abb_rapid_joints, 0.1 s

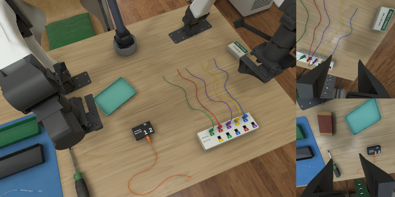R joints 7 5 90 88 88 11, 296 -257 167, -4 3 -100, 9 100 3, 75. L joints 1 22 74 82 88 2, 394 290 138, 4 -3 -100, -2 100 -3, 75. Camera 599 -151 687, -42 15 -89, 46 88 -7
T_ROB_R: MoveAbsJ [6.6,4.7,89.8,87.6,87.8,11.5], vmax, fine, tool0;
T_ROB_R: g_MoveTo 75.0;
T_ROB_L: MoveAbsJ [0.7,21.8,74.2,81.7,88.5,2.1], vmax, fine, tool0;
T_ROB_L: g_MoveTo 75.0;

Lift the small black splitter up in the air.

T_ROB_R: MoveAbsJ [6.6,6.5,89.2,87.1,86.8,17.5], vmax, fine, tool0;
T_ROB_L: MoveAbsJ [2.2,21.7,74.3,81.6,84.7,3.1], vmax, fine, tool0;
